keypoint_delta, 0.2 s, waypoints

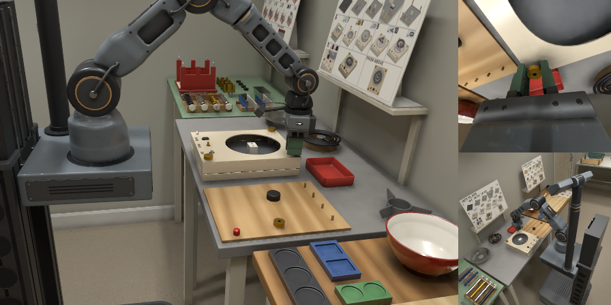R 194 422 1028, 0 100 -1, 3 1 100, 24. Base. Camera 501, 2 40 92, 100 -5 0

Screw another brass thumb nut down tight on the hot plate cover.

R500505500497500525503500475 B500500500
